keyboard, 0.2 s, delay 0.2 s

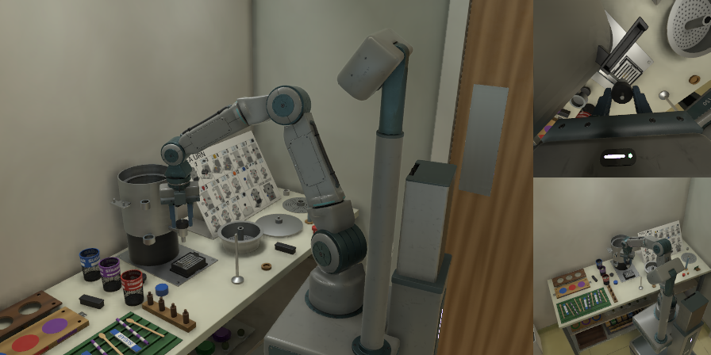R -255 686 1340, 0 100 0, 98 0 18, 37. Base. Camera 842, 0 38 93, 100 1 0

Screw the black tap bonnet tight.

> a1 q21 z15
